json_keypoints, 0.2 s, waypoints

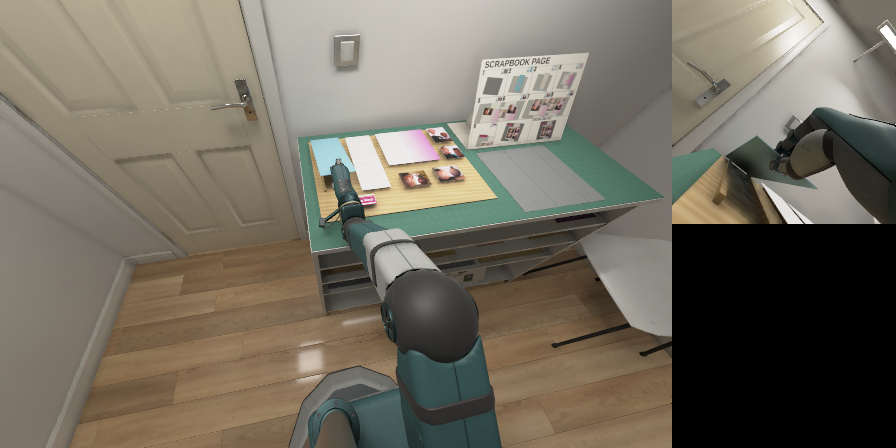R 74 787 82, 3 89 -46, 2 46 89, 0, tips 15 37 125, 21 51 126, 4 52 125. Base. Head 77 55. Camera -44 244 576, 13 56 -82, 98 -22 0
{"arm": {"points": [69.8, 680.0, 136.9, 73.7, 782.1, 73.2, 74.0, 791.2, 91.1], "thumb": [15.0, 36.7, 124.9], "index": [21.3, 51.3, 126.0], "middle": [4.3, 52.3, 125.3]}, "base": [0.0, 0.0, 0.000], "head": [1.349, 0.959]}

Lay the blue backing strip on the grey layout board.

{"arm": {"points": [69.6, 680.0, 136.7, 73.6, 782.3, 73.3, 73.9, 791.4, 91.1], "thumb": [17.0, 50.7, 119.9], "index": [20.3, 38.3, 121.0], "middle": [4.3, 49.3, 123.3]}, "base": [-0.1, 0.0, 0.000]}
